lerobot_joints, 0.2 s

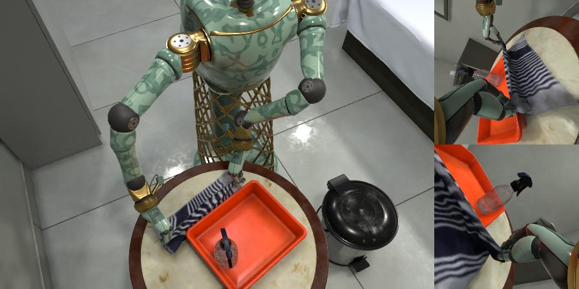R joints 87 61 9 80 -72 41 -8, 363 -409 578, 25 -14 -96, 93 29 20, 0, tips 13 36 105, 18 44 106, 3 40 106. L joints 68 -19 51 87 -157 -66 85, 284 -125 583, 21 17 -96, -64 77 0, 0, tips 16 -35 105, 17 -45 106, 4 -36 105. Torso joints 526. Camera 768 -386 1607, -52 20 -83, 42 91 -4
{"right_j1.pos": 87.5, "right_j2.pos": 61.4, "right_j3.pos": 8.9, "right_j4.pos": 80.2, "right_j5.pos": -72.2, "right_j6.pos": 40.9, "right_j7.pos": -7.8, "right_grip.pos": 0, "right_thumb_x.pos": 13.0, "right_thumb_y.pos": 35.6, "right_thumb_z.pos": 105.3, "right_index_x.pos": 18.1, "right_index_y.pos": 43.8, "right_index_z.pos": 105.7, "right_middle_x.pos": 3.1, "right_middle_y.pos": 39.6, "right_middle_z.pos": 105.8, "left_j1.pos": 68.0, "left_j2.pos": -18.8, "left_j3.pos": 50.9, "left_j4.pos": 87.0, "left_j5.pos": -157.3, "left_j6.pos": -66.4, "left_j7.pos": 84.8, "left_grip.pos": 0, "left_thumb_x.pos": 15.6, "left_thumb_y.pos": -34.9, "left_thumb_z.pos": 104.9, "left_index_x.pos": 16.6, "left_index_y.pos": -45.1, "left_index_z.pos": 106.2, "left_middle_x.pos": 4.1, "left_middle_y.pos": -36.1, "left_middle_z.pos": 104.6, "t1.pos": 526.1}

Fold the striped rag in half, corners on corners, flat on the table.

{"right_j1.pos": 85.3, "right_j2.pos": 61.2, "right_j3.pos": 9.3, "right_j4.pos": 79.4, "right_j5.pos": -72.1, "right_j6.pos": 42.2, "right_j7.pos": -7.6, "right_grip.pos": 1, "right_thumb_x.pos": 14.3, "right_thumb_y.pos": 48.8, "right_thumb_z.pos": 100.7, "right_index_x.pos": 17.3, "right_index_y.pos": 35.5, "right_index_z.pos": 102.9, "right_middle_x.pos": 3.8, "right_middle_y.pos": 34.8, "right_middle_z.pos": 103.3, "left_j1.pos": 66.4, "left_j2.pos": -18.4, "left_j3.pos": 51.2, "left_j4.pos": 86.4, "left_j5.pos": -157.6, "left_j6.pos": -66.5, "left_j7.pos": 86.9, "left_grip.pos": 0, "left_thumb_x.pos": 13.5, "left_thumb_y.pos": -47.7, "left_thumb_z.pos": 100.0, "left_index_x.pos": 16.4, "left_index_y.pos": -32.9, "left_index_z.pos": 101.6, "left_middle_x.pos": 3.6, "left_middle_y.pos": -34.4, "left_middle_z.pos": 103.7, "t1.pos": 526.2}
